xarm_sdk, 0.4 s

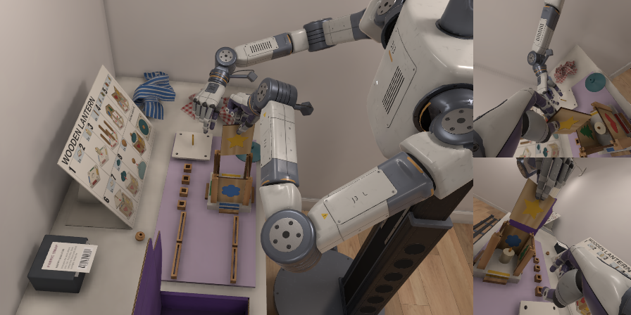R 531 -197 152, 7 42 -90, 33 85 42, 19, tips 15 23 125, 15 71 125, 7 44 74, -10 40 66, -21 39 59. L 443 -63 282, 31 4 -95, -21 98 -3, 0, tips 16 -39 124, 23 -52 125, 8 -52 124, -10 -40 62, -20 -38 55. Base. Camera 476 733 997, -3 -69 -72, -100 -4 8
right.set_servo_cartesian([530.6, -197.2, 151.7, 155.0, -4.6, 161.1])
right.set_gripper_position(169)
right.move_thumb(14.9, 23.0, 124.7)
right.move_index(14.8, 70.8, 125.3)
right.move_middle(6.7, 43.6, 74.1)
right.move_ring(-9.6, 40.1, 65.6)
right.move_little(-21.1, 39.2, 59.5)
left.set_servo_cartesian([442.8, -62.7, 282.1, -178.5, 18.0, -167.4])
left.set_gripper_position(0)
left.move_thumb(15.9, -39.2, 123.5)
left.move_index(22.8, -52.0, 125.4)
left.move_middle(8.4, -52.3, 124.3)
left.move_ring(-9.8, -40.0, 61.9)
left.move_little(-20.4, -38.1, 54.6)
base.move(0.0, 0.0, 0.0)

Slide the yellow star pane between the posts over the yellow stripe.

right.set_servo_cartesian([530.7, -197.5, 151.8, 155.0, -4.6, 161.1])
right.set_gripper_position(170)
right.move_thumb(15.0, 23.1, 124.7)
right.move_index(15.2, 71.0, 125.3)
right.move_middle(6.6, 43.7, 73.8)
right.move_little(-20.9, 39.3, 59.5)
left.set_servo_cartesian([446.1, -103.0, 255.3, -177.9, 17.7, -179.1])
left.move_thumb(19.3, -68.2, 108.6)
left.move_index(19.4, -35.6, 117.5)
left.move_middle(5.2, -40.1, 117.1)
left.move_ring(-10.0, -40.1, 61.9)
left.move_little(-20.0, -37.5, 54.0)
base.move(0.0, -0.1, 0.0)
